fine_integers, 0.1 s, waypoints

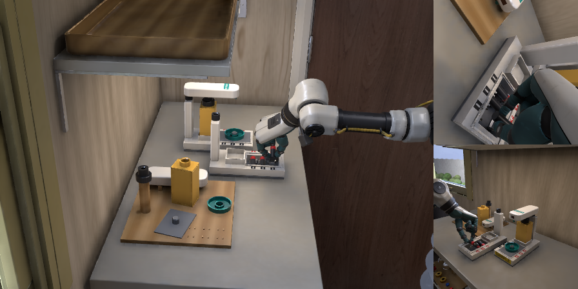R 416 -529 59, -15 -44 -89, 99 -4 -14, 1, tips 15 36 124, 16 59 125, 7 45 63, -10 43 56, -22 41 51. Base. Camera 490 676 715, 5 -88 -47, -100 -7 2
41586,-52924,5896,20299,20131,-6275,118,1498,3578,12380,1577,5857,12499,683,4534,6275,-999,4305,5570,-2173,4127,5111,0,0,0

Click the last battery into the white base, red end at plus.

41557,-52919,4504,20373,20081,-6146,0,1661,4890,11920,1776,4567,12022,679,4533,6261,-1012,4335,5543,-2110,4050,5128,-9,70,1
